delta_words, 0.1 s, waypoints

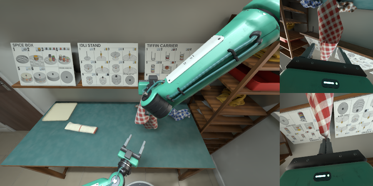R 52 270 399, 1 25 97, -100 1 1, 2. L -16 605 250, 43 -1 90, -90 0 43, 80. Base. Head 0 42. Camera 1627, 0 67 74, 100 0 0

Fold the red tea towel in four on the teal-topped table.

R right 0 tipnear 1 tipleft 1 close 2 L left 1 B500500500 E497500
